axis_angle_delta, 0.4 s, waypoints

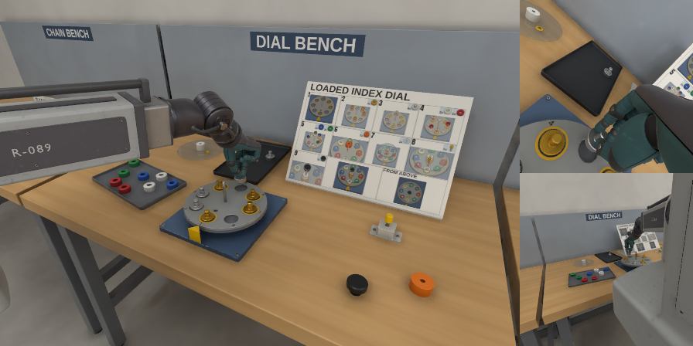R 627 -171 88, 0 0 -100, 100 6 1, 0, tips 15 41 121, 25 59 122, 6 49 121, -8 28 64, -17 31 56. Base. Camera 41 -588 494, 74 45 -50, 50 -86 -3

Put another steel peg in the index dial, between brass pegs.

position: -0.6 -0.6 -0.9; rotation: -0.33 0.51 -0.79 0.8; thumb: 0.3 1.2 -0.5; index: -0.3 -1.1 -0.4; middle: 0.0 -0.2 -0.1; ring: 0.0 0.0 -0.1; little: 0.0 0.0 0.0
base: 0.0 0.0 0.0
